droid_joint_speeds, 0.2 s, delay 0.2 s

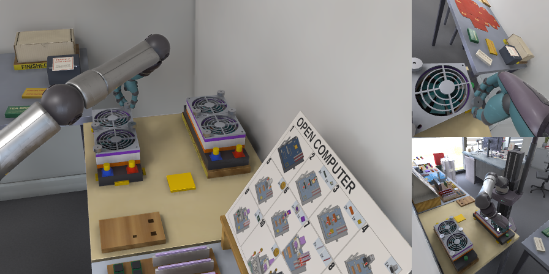R joints -11 63 43 28 -1 96 -89, 595 324 99, 0 -1 -100, -54 84 -1, 20, tips 14 28 125, 23 63 125, 6 63 125, -10 40 66, -21 39 59. Torso joints 501. Base. Camera 246 -1001 848, 36 76 -54, 91 -41 2

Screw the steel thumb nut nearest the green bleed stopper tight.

[0.23, -0.73, -0.33, 1.23, 0.19, -1.54, 1.43, 0.98, -0.004, 0.011, -0.001, 0.000, -0.010, -0.001, 0.000, -0.010, 0.000, 0.000, 0.000, -0.013, 0.000, 0.005, -0.011, 0.000, 0.000, 0.000, 0.00]
